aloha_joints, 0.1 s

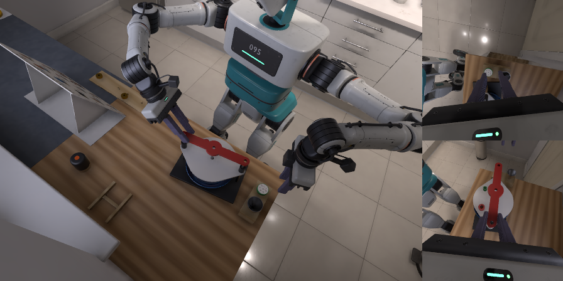R joints 98 22 -88 73 -55 78 -59, 493 23 992, -19 55 -82, 95 32 0, 27. L joints 126 67 -110 106 107 -100 -23, 410 350 997, 0 0 -100, 88 47 0, 34. Torso joints 300. Base. Camera 795 337 1647, -44 -31 -84, -68 73 8
[2.200, 1.164, -1.913, 1.852, 1.870, -1.737, -0.409, 0.26, 1.705, 0.384, -1.527, 1.277, -0.957, 1.362, -1.021, 0.21, 0.300, 0.000, 0.000, 0.000]

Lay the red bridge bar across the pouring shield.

[2.200, 1.164, -1.913, 1.852, 1.870, -1.737, -0.409, 0.26, 1.683, 0.388, -1.530, 1.281, -0.962, 1.348, -1.031, 0.00, 0.300, 0.000, 0.000, 0.000]
